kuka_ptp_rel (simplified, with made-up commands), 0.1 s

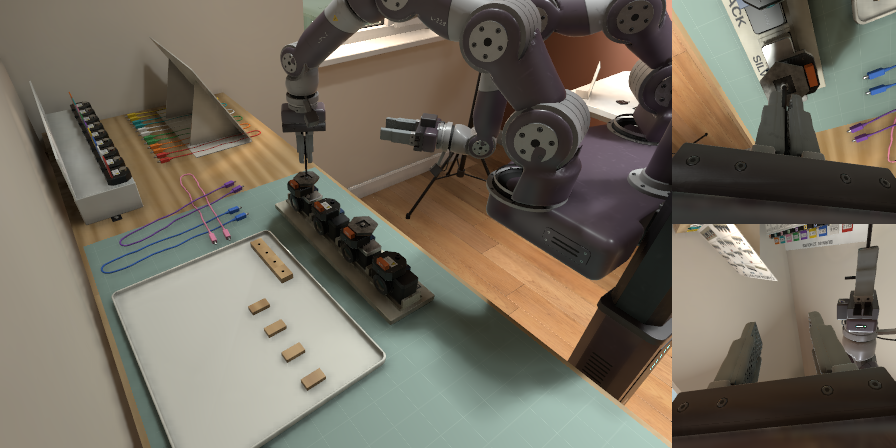R joints -39 43 42 95 1 -89 -1, 476 142 192, 79 61 -1, -61 79 -1, 50. L joints 20 39 22 70 0 49 -50, 516 357 164, 0 0 -100, 49 87 0, 8. Torso joints 766. Base. Camera -256 793 657, 65 -44 -62, -56 -83 0

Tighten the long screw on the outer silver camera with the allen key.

L: PTP_REL {A1 -0.02, A2 -0.03, A3 0.03, A4 0.03, A5 -0.16, A6 -0.14, A7 -12.26}
L: GRIP(0.0)
